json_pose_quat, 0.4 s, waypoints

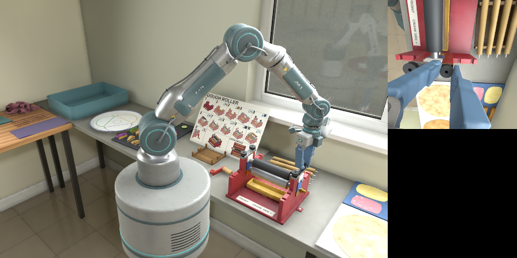R -184 -543 188, 0 -1 -100, 7 -100 1, 25. Base. Camera -828 379 838, 77 -48 -43, -53 -85 0
{"arm": {"position": [-0.184, -0.543, 0.188], "rotation": [0.003, 0.999, 0.036, 0.002], "gripper": 0.025}, "base": [0.000, 0.000, 0.000]}

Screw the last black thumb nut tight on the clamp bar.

{"arm": {"position": [-0.193, -0.538, 0.189], "rotation": [0.002, 0.917, -0.400, 0.001], "gripper": 0.015}}
